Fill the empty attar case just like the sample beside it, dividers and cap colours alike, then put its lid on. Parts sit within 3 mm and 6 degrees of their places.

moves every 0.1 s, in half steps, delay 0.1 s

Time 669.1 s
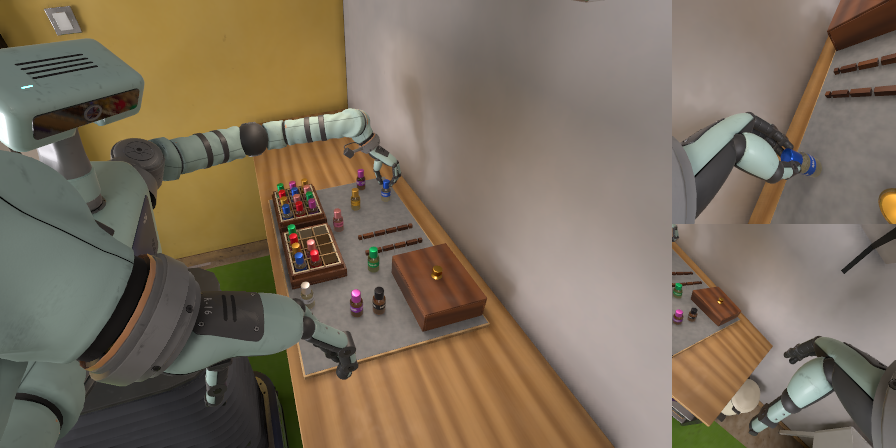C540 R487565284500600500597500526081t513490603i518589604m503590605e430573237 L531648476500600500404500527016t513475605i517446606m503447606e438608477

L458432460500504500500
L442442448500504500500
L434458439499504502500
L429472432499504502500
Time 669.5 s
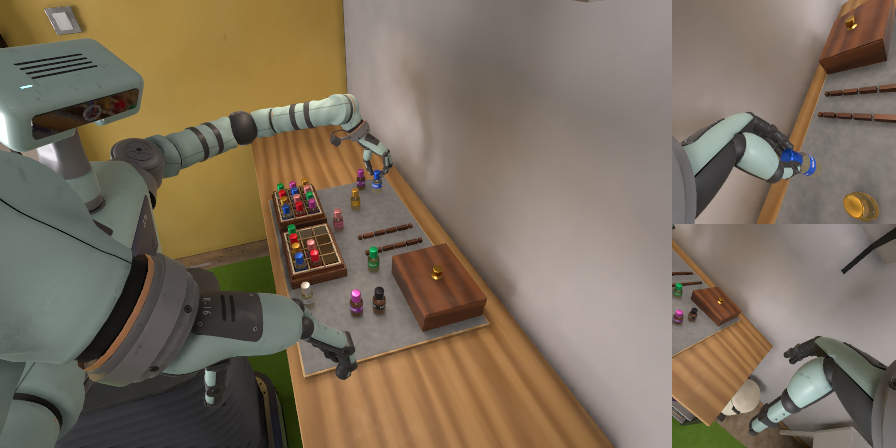C540 R487565284500600500597500526081t513490603i518589604m503590605e430573237 L522634467500600501404500529016t513475605i517446606m503447606e430602484

L427482431499504502500
L425490431499506502500
L423492430499506502500
L424496428
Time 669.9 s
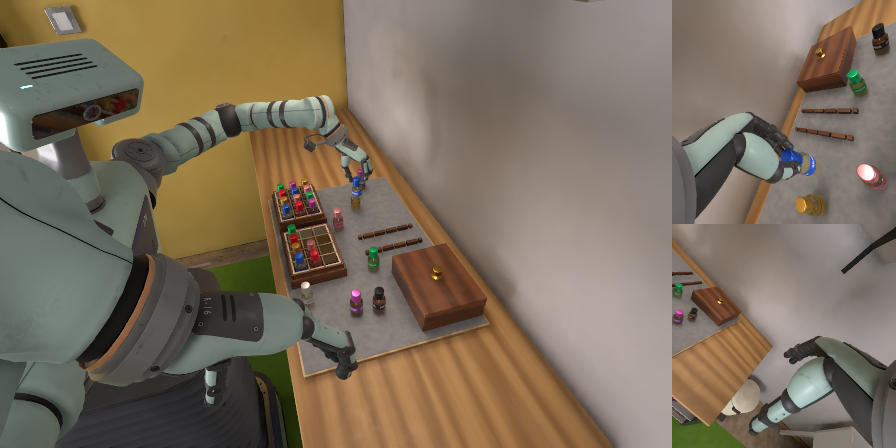C540 R487565284500600500597500526081t513490603i518589604m503590605e430573237 L506630452500600501405500532016t513475605i517446606m503447606e420599490

L424498428499504502500
L424500428499506502500
L426502430
L426506430499504502500
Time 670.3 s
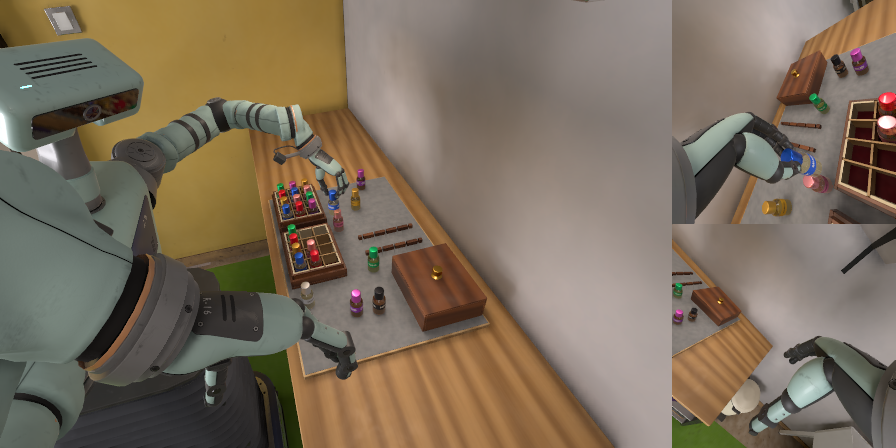C540 R487565284500600500597500526081t513490603i518589604m503590605e430573237 L490630436500600501406500535016t513475605i517446606m503447606e414596493

L429510432499506502500
L441520443
L457528458
L477520478499502502500
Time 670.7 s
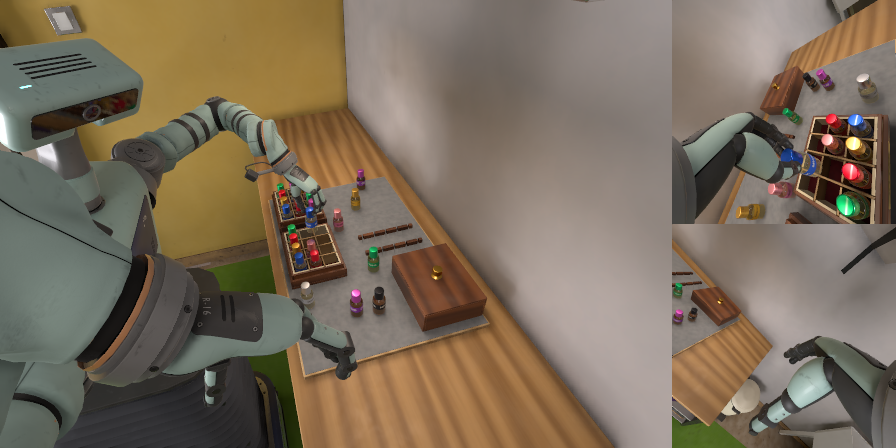C540 R487565284500600500597500526081t513490603i518589604m503590605e430573237 L477633423500600501407500537016t513475605i517446606m503447606e414595493

L491508492
hold
hold
hold
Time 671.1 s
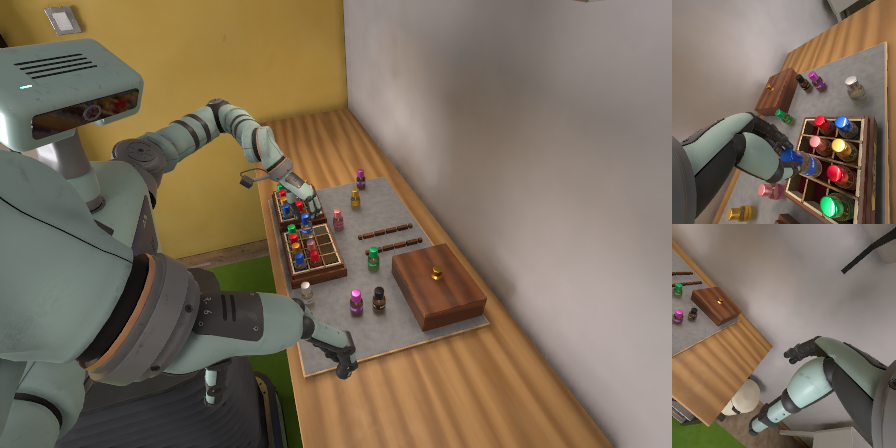C540 R487565284500600500597500526081t513490603i518589604m503590605e430573237 L475634421499600501408499538016t513475605i517446606m503447606e414597493

hold
hold
L499512502498500499500
L497526500498500496500
L498540499498500496500
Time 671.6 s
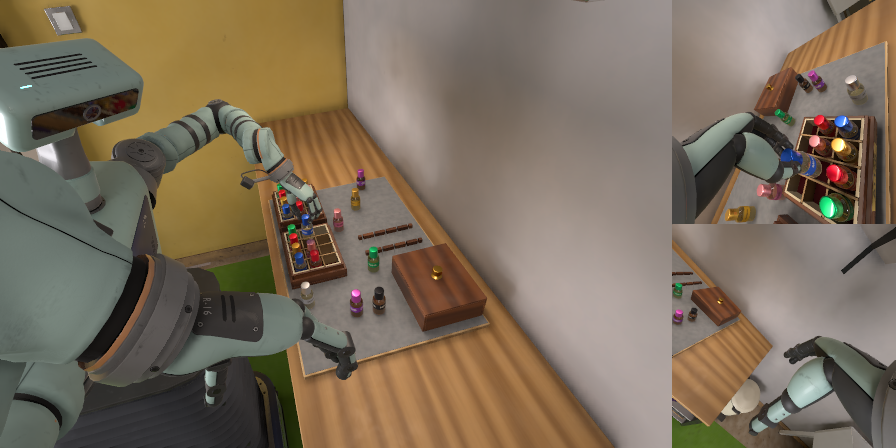C540 R487565284500600500597500526081t513490603i518589604m503590605e430573237 L475636421500600500408500538016t513475605i517446606m503447606e414597493

L498546499
L499544502
L497540500
L497528500
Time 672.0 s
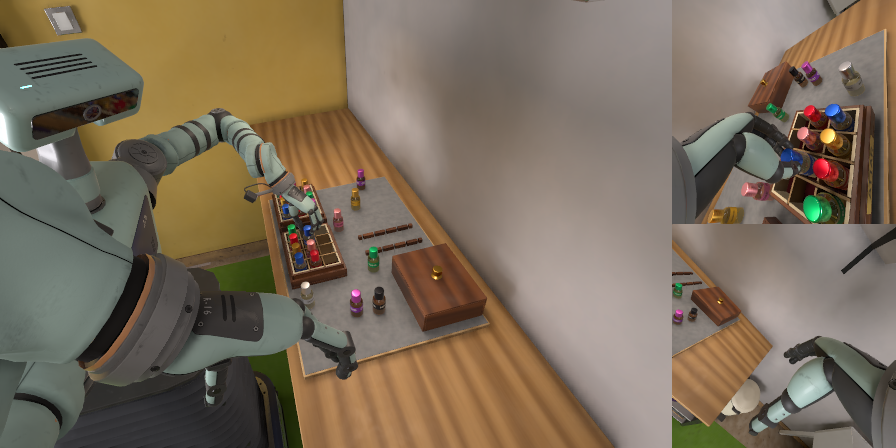C540 R487565284500600500597500526081t513490603i518589604m503590605e430573237 L475645421501600499408501538016t513475605i517446606m503447606e413603493

L497516500
hold
hold
hold
L498502499t500498500i500502500m500501500
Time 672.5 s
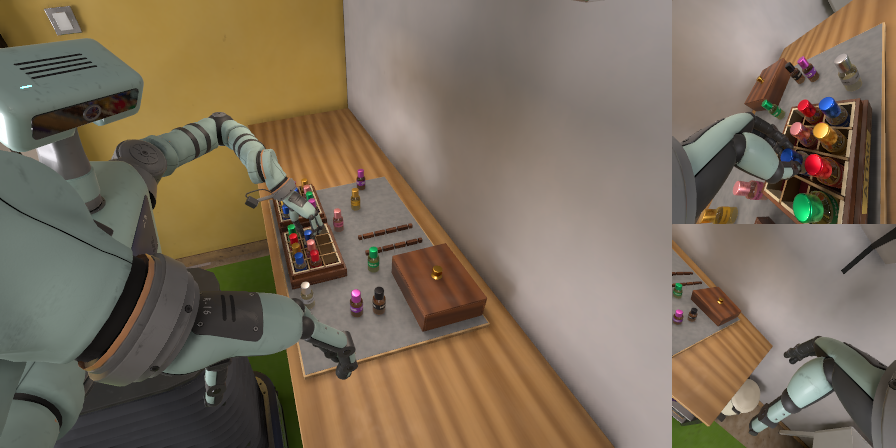C540 R487565284500600500597500526081t513490603i518589604m503590605e430573237 L475648421501600499408502538016t513475605i517446606m503447606e412606493

L498504499t500499500i500501500m500501500
L499504502t500501500i500499500m500499500
Lt500502500i500498500m500498500
Lt500502500i500497500m500497500
L497500500t500503500i500497500m500497500
L500484503t500505500i500495500m500494500
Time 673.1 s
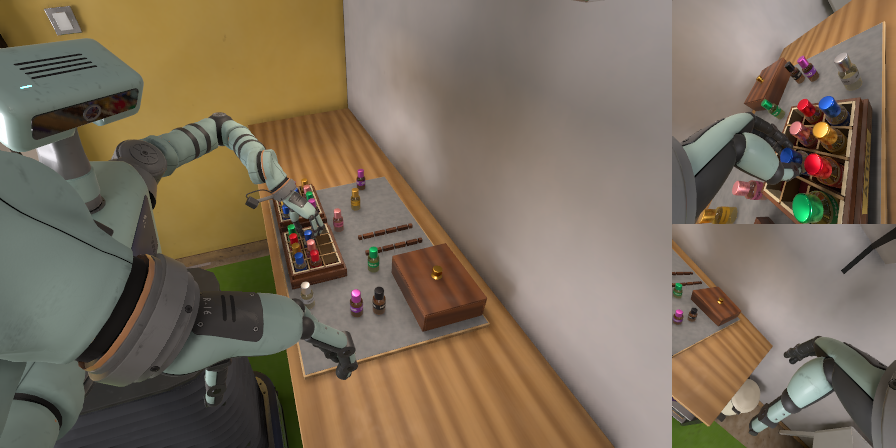C540 R487565284500600500597500526081t513490603i518589604m503590605e430573237 L475649421501600499408501538021t512477605i517444606m503444606e412606493

L504470511m500496500
L517474535500502500500i500498500
L529484561
L540490580
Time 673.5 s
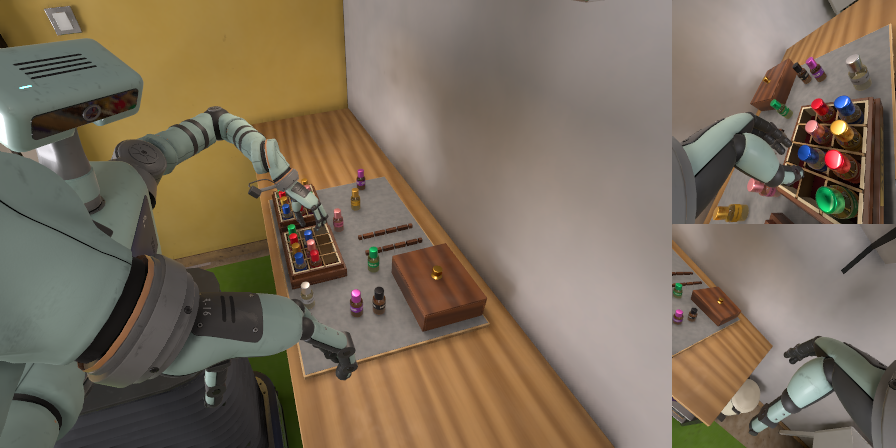C540 R487565284500600500597500526081t513490603i518589604m503590605e430573237 L478644427501600499408501539029t512481605i518440606m503440606e411602494

L543494589500502500500
L545496593
L545498593
L545498593503502500500
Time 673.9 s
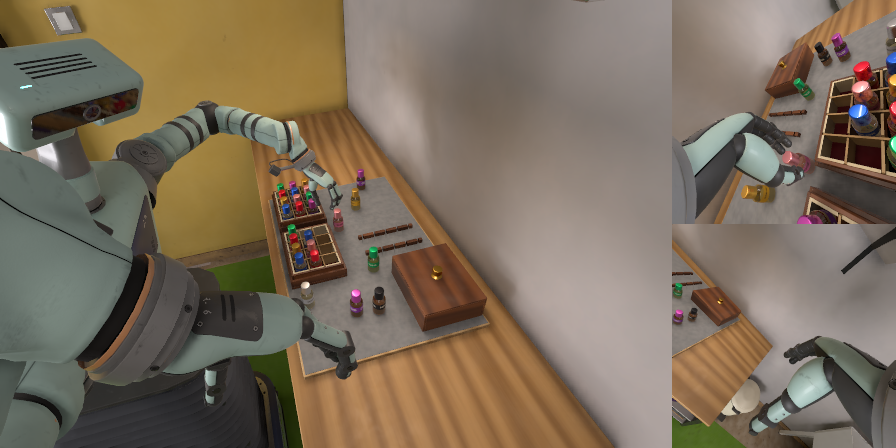C540 R487565284500600500597500526081t513490603i518589604m503590605e430573237 L488642446501600499408501540029t512482605i518440606m503440606e405599496

L545500590
L545500590
L545500593502502501500
L546500591
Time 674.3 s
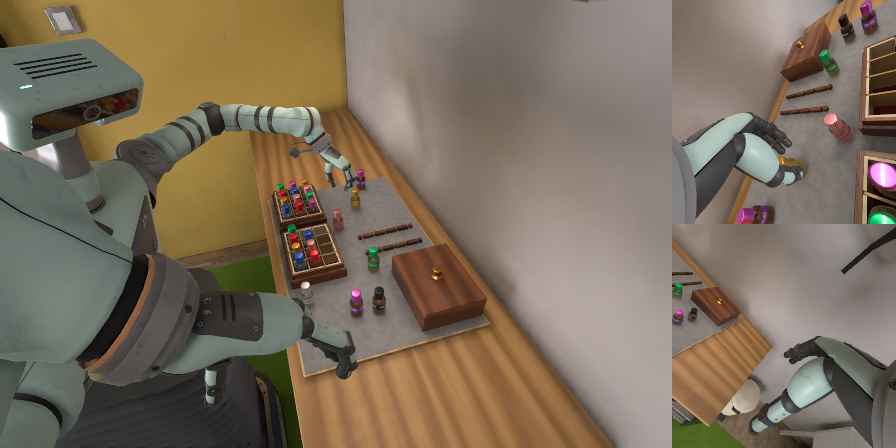C540 R487565284500600500597500526081t513490603i518589604m503590605e430573237 L498642467500600499409500541029t512482605i518440606m503440606e406599496

L546502591501502498500
L545504590
L544506587503502500500
L536512569
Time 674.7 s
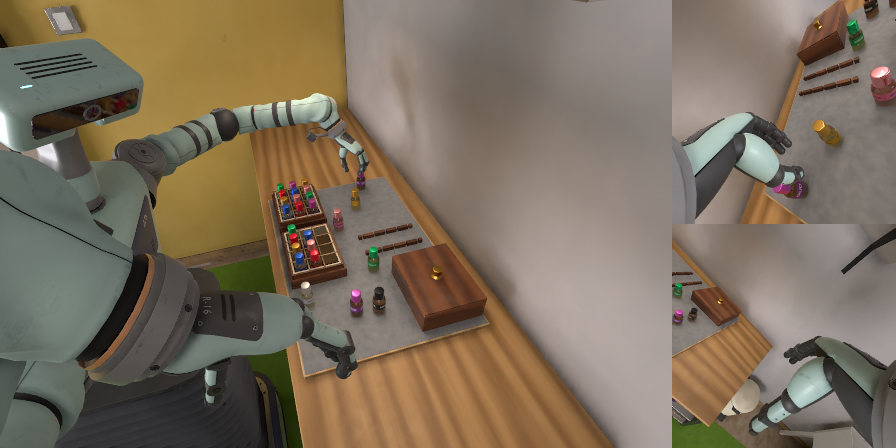C540 R487565284500600500597500526081t513490603i518589604m503590605e430573237 L508642487500600499410500543029t512482605i518440606m503440606e415603492

L524516549
L512510526
hold
hold
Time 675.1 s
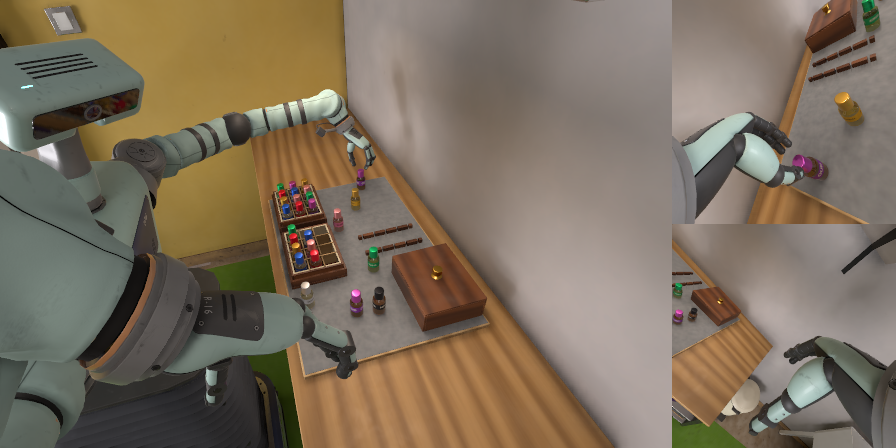C540 R487565284500600500597500526081t513490603i518589604m503590605e430573237 L513644496500600499410500543029t512482605i518440606m503440606e424604487

hold
hold
L496524502t500495499i500505499m500504499
L496542502t500493499i500507499m500507499
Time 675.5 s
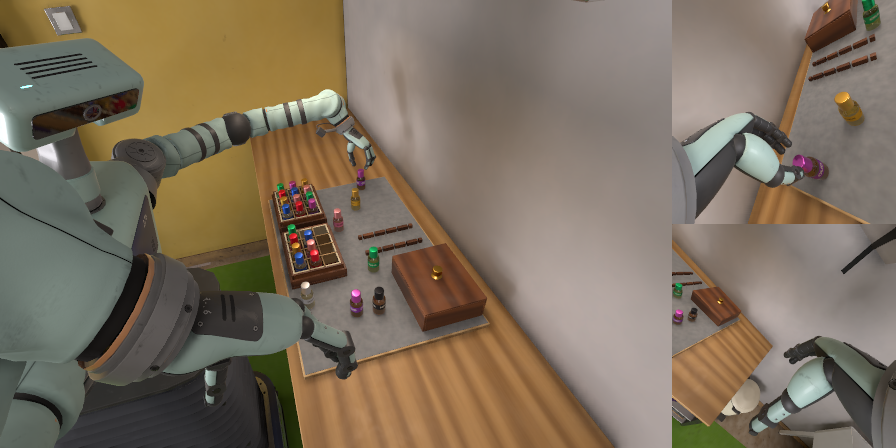C540 R487565284500600500597500526081t513490603i518589604m503590605e430573237 L513644496500600500410500543029t512481605i518440606m503440606e424604487

L499532502t500494500i500506500
L497516500i500504500m500505500
L498506499t500497500i500505500m500505500
Lt500499500i500502500m501500500
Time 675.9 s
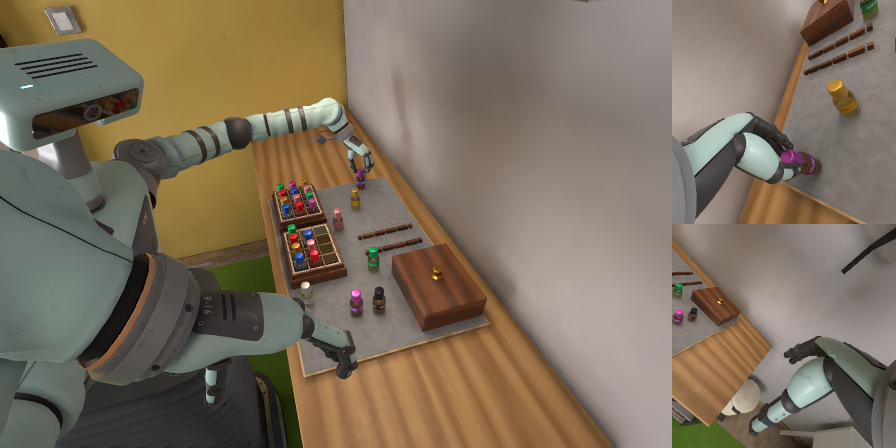C540 R487565284500600500597500526081t513490603i518589604m503590605e430573237 L513650497500600500410500543017t512476605i518446605m503447605e424607487

Lt501497499
Li500501499
L497502500m500501499
L496498499
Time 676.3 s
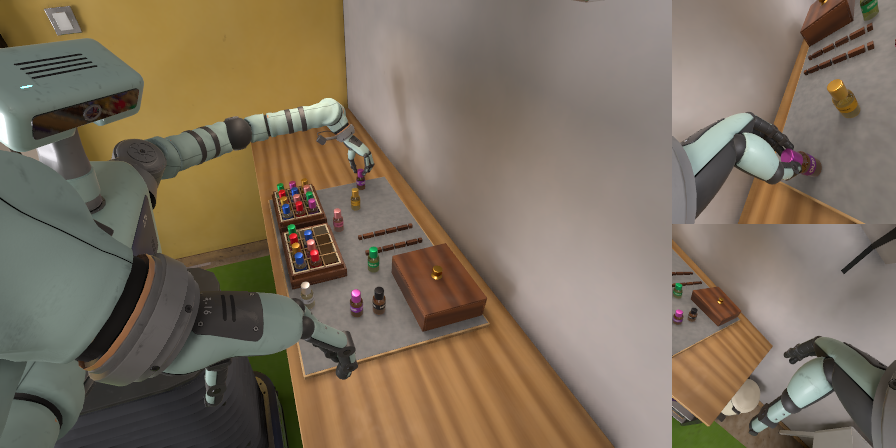C540 R487565284500600500597500526081t513490603i518589604m503590605e430573237 L513650496500600500410500543016t513475604i518447605m504446605e424608487

L494480492
L487458481
L472450456500498500500
L456454429e440464534
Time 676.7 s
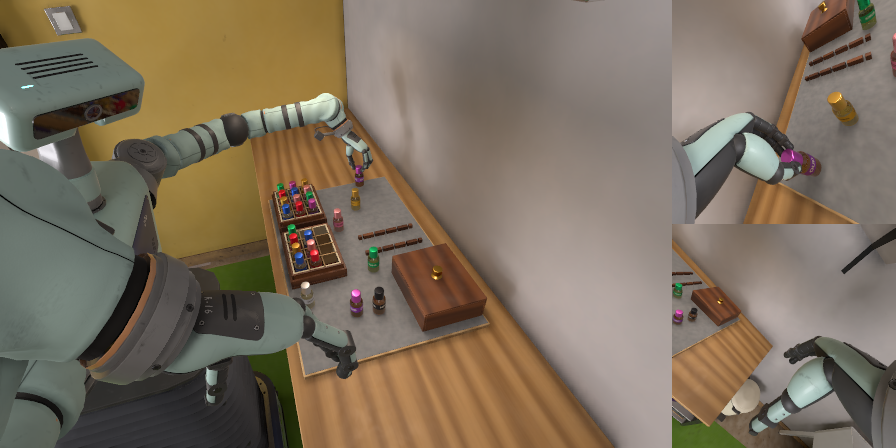C540 R487565284500600500597500526081t513490603i518589604m503590605e430573237 L511644493500600500410500543016t513476604i518447605m504447605e422605489

L445464417500498500500
L441476411
L443482410497498500500
L444486408
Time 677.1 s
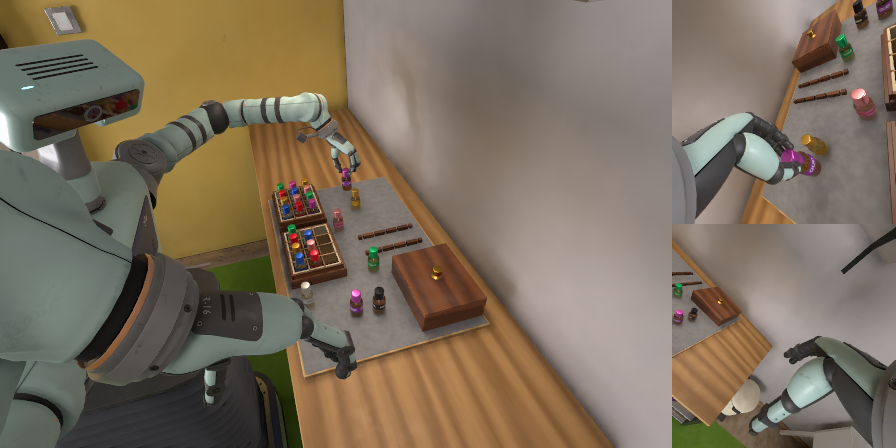C540 R487565284500600500597500526081t513490603i518589604m503590605e430574237 L500637475500600501409500541016t513476604i518447605m504447605e409598495

L442490407
L441490409499498502500
L441492409
L442492407
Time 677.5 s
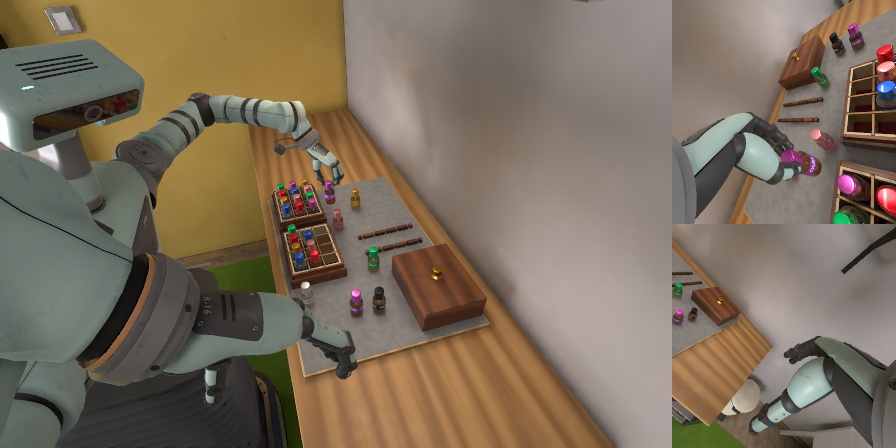C540 R487565284500600500597500526081t513490603i518589604m503590605e430574237 L487634455500600501408500540016t513476604i518447605m504447605e401593497

L442494407499498502500
L444498411
L454504427
L466510448497500500500
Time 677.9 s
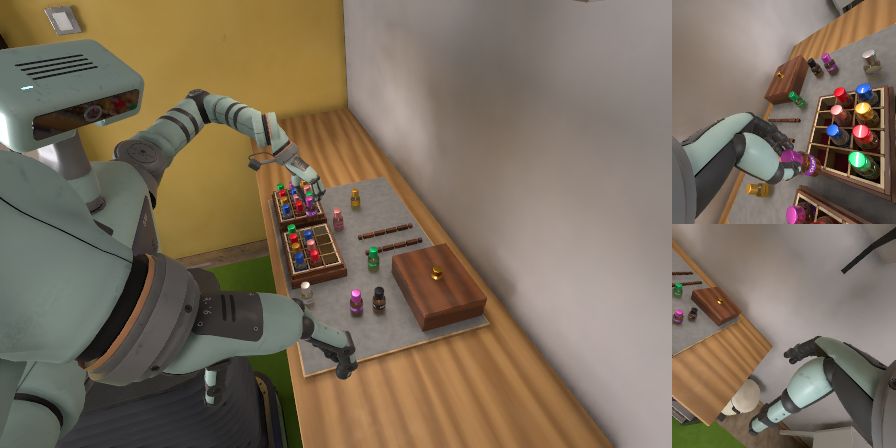C540 R487565284500600500597500526081t513490603i518589604m503590605e430573237 L476633436500600501408499539016t513476604i518447605m504447605e402590497

L482508472
hold
hold
hold
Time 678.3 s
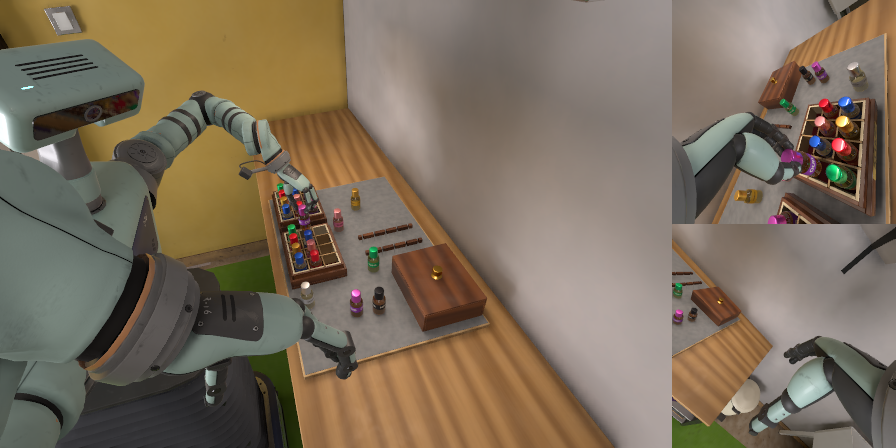C540 R487565284500600500597500526081t513490603i518589604m503590605e430574237 L472635431500600500408500538016t513476604i518447605m504447605e404592497

hold
hold
hold
L498512499500500503500
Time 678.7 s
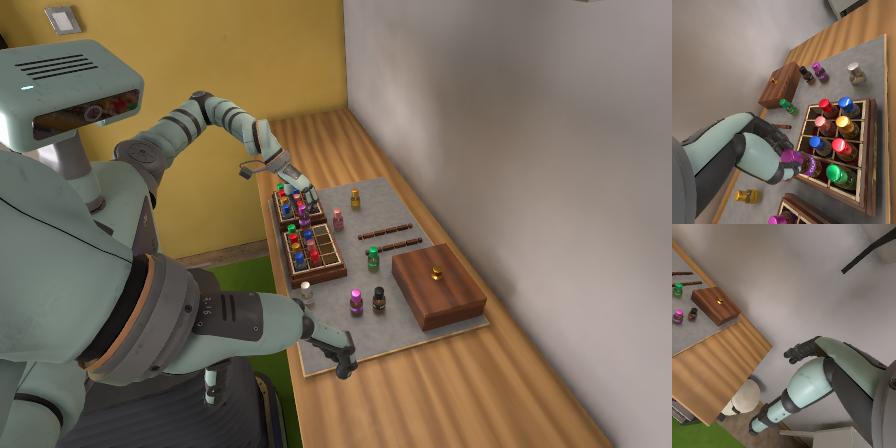C540 R487565284500600500597500526081t513490603i518589604m503590605e430574237 L473635431500600500408500538016t513476604i518447605m504447605e404592497

L501524498502498504500t499498499
L501538498
L498546499
L497546500
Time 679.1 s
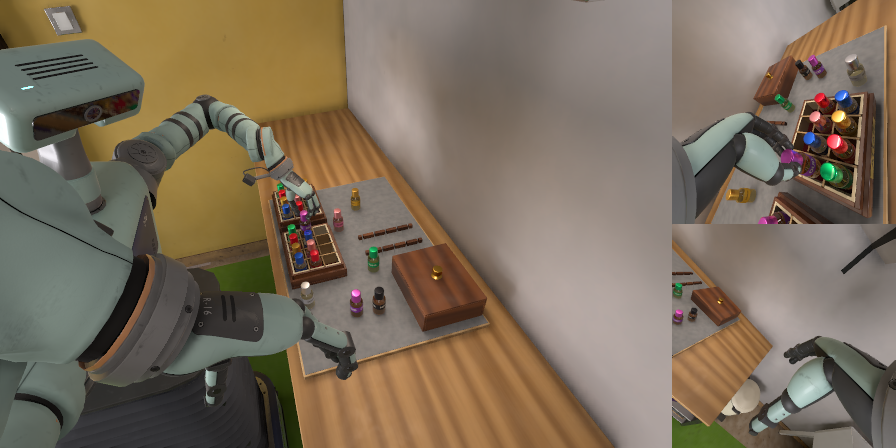C540 R487565284500600500597500526081t513490603i518589604m503590605e430574237 L473641430498600501407498538017t512476604i518447605m504447605e405594496

L497540500
L497526500
L499514502
L500508500
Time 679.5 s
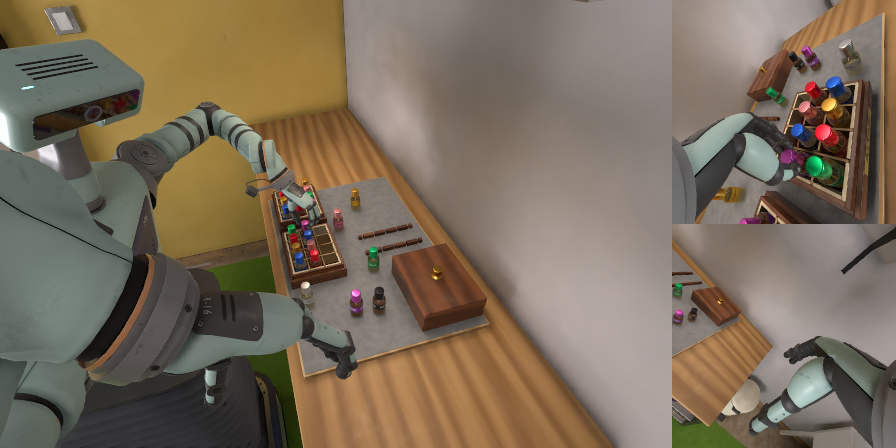C540 R487565284500600500597500526081t513490603i518589604m503590605e430574237 L473648430498600501407498538017t512476604i518447605m504447605e405599496

hold
L497500500
hold
Li500501500
L498504499t500499500m500500501
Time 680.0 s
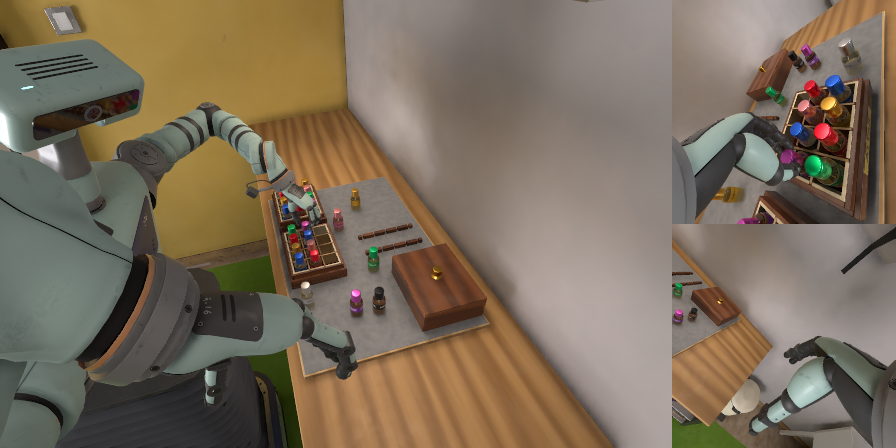C540 R487565284500600500597500526081t513490603i518589604m503590605e430574237 L473648430498600501407498538017t512476604i518447605m504447605e405600496

Lt500501500i500499500m500499500
L499504502t500502500m500499500
Lt500502500i500497500m500498500
Lt500503500i500497500m500497500
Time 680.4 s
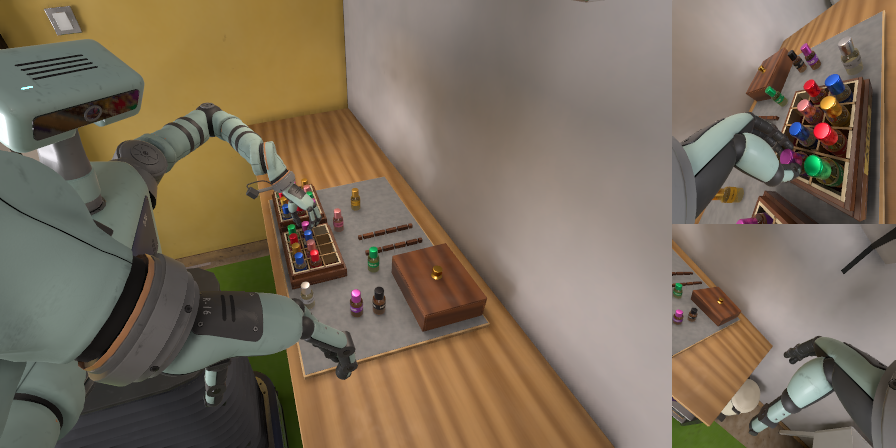C540 R487565284500600500597500526081t513490603i518589604m503590605e430574237 L473649430498600501407498538019t512477604i518446605m503446605e405600496

L498496499t500503500i500496500m500496500
L500476494i500497500
L504456485500502500500i500497500m500497500
L520456457500510500500t501501500
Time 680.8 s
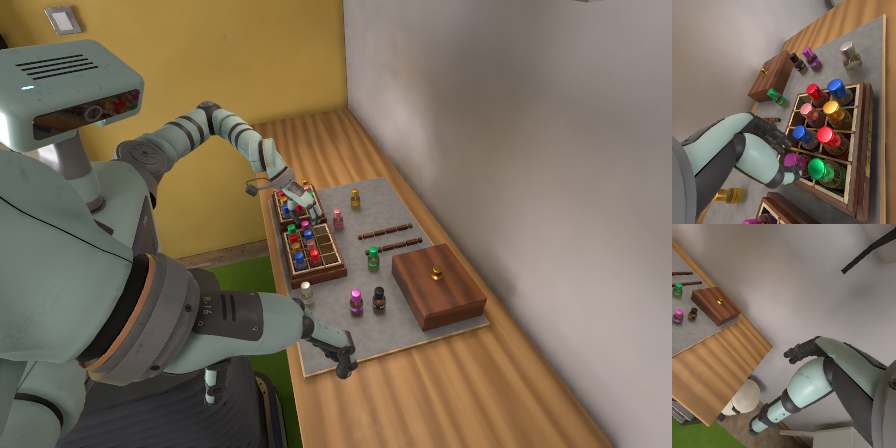C540 R487565284500600500597500526081t513490603i518589604m503590605e430574237 L473645430498600501407498538026t512480604i518442605m503442605e406599496

L536472429500516500500
L543488411500518500500
L547500404498518499500
L547504404498520499500
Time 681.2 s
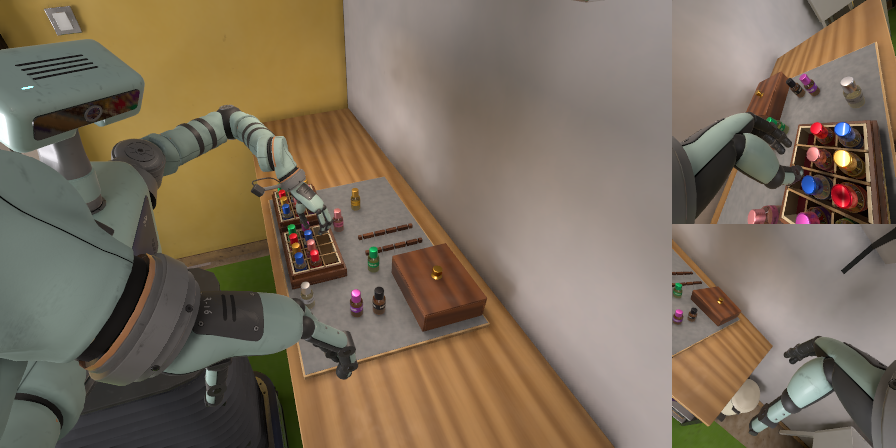C540 R487565284500600500597500526081t513490603i518589604m503590605e430573237 L482640414498600501412497548028t513481604i518440605m503440605e421600490

L546504405500520497500
L546504405498520496500
L547504404497520497500
L549508405498520499500
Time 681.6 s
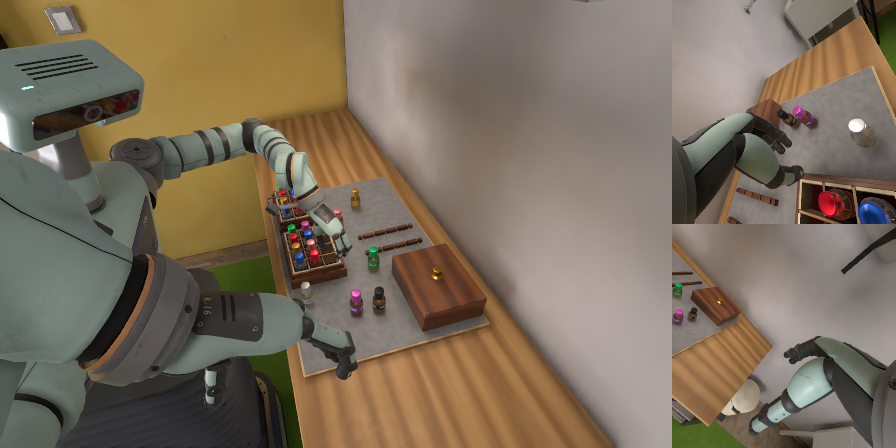C540 R487565284500600500597500526081t513490603i518589604m503590605e430574237 L492640393498600501421498561028t513481604i518440605m503440605e440605475

L546512408500518497500
L537516424498514496500
L528518445498510496500
L513514472
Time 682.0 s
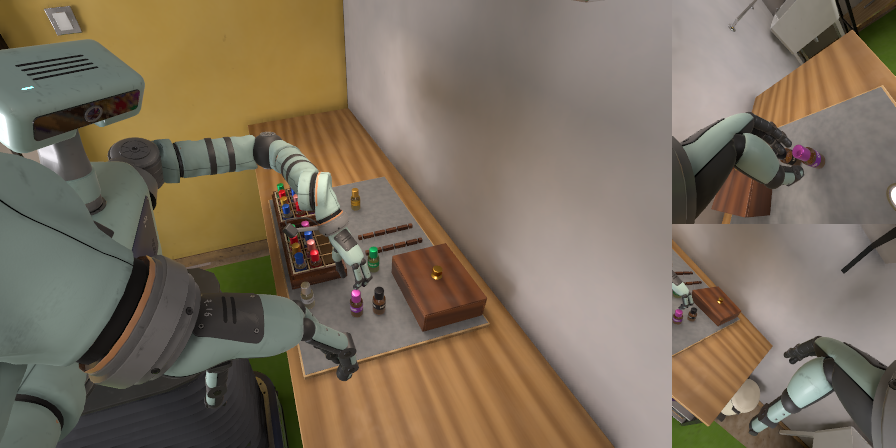C540 R487566284500600500597500526081t513490603i518589604m503590605e430574237 L502643374499600501429498570028t513481604i518440605m503440605e452607457

L502506491498502499500
hold
hold
hold
L499522502498498499500t500496500i500505500m500505500
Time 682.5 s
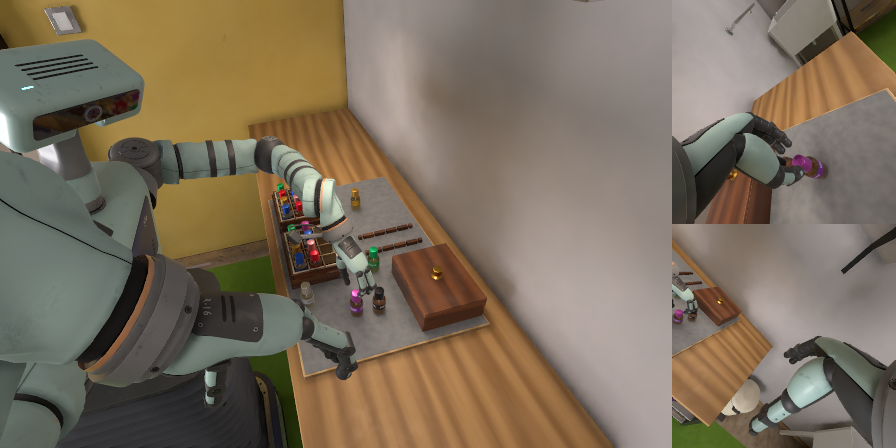C540 R487565284500600500597500526081t513490603i518589604m503590605e430574237 L503644372500600501430499572028t513481604i518440605m503440605e454609454

L499542502
L499534502i500505500m500505500
L499518502t500497500i500505500m500505500
Lt500497500i500505500m500505500
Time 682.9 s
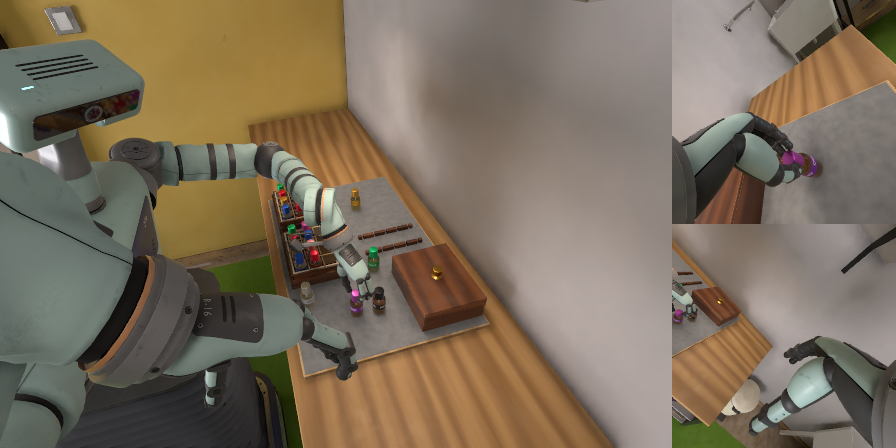C540 R487565284500600500597500526081t513490603i518589604m503590605e430574237 L503650372500600500430500571020t513477604i518445605m503445605e453613454

Li500505500m500505500
Lt499500500i500501500m500501500
Lt500498499i500501499
hold
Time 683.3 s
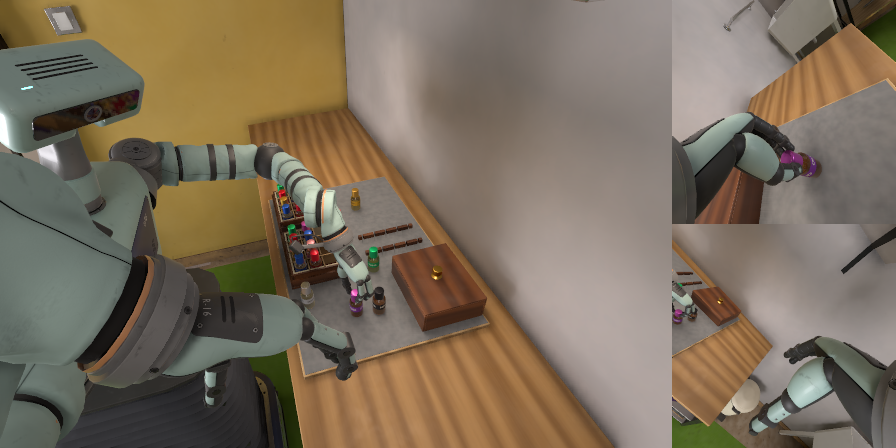C540 R487565284500600500597500526081t513490603i518589604m503590605e430574237 L503650372500600500430500571016t513477604i518449606m503448606e453613453

L496500502t500495499i500502499m500502499
L494486510
L488468524500504500500
L477460546500508500500
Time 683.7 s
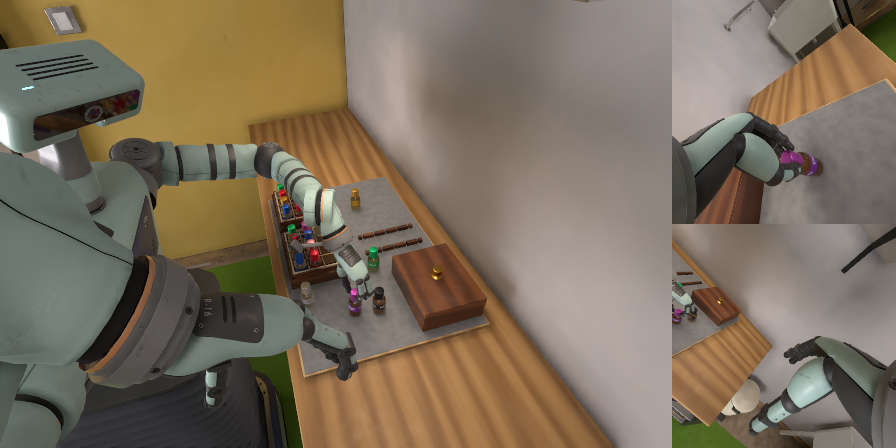C540 R487566284500600500597500526081t513490603i518589604m503590605e430574237 L503649373500600500430500571016t513476604i518448605m503448605e452612454

L469458568500510500500
L466460578499512502500
L463464584499514502500
L462468583500514500500
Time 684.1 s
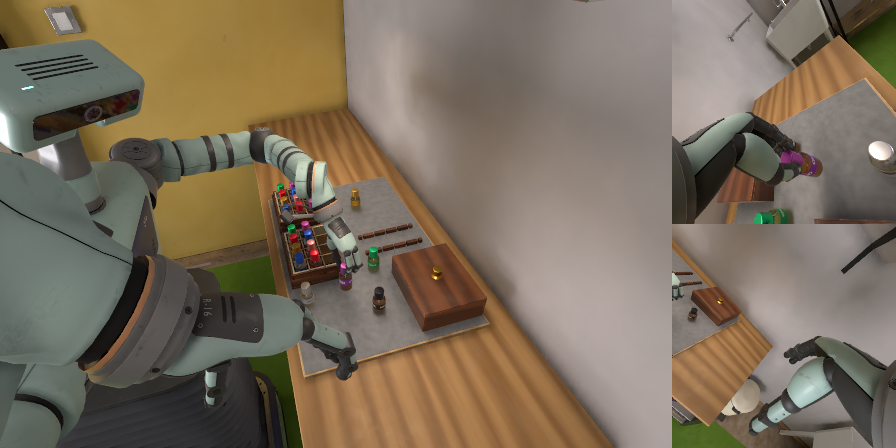C540 R487565284500600500596500526081t513490603i518589604m503590605e430574237 L497640386500600500435500576016t513476604i518448605m503448605e446607467

L464472580500512500500
L470484566500510503500
L479498547500506503500
L488502524
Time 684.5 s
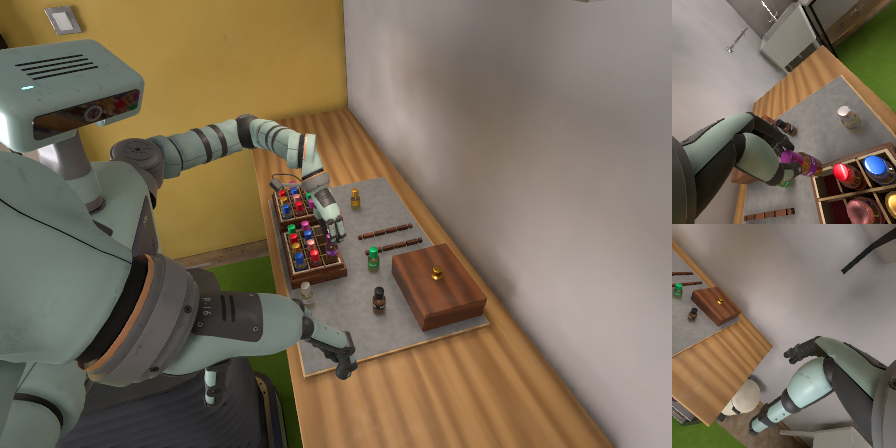C540 R487565284500600500597500526081t513490603i518589604m503590605e430574237 L490634402500600499442501581016t513476604i518448605m503448605e435603480

hold
hold
hold
hold
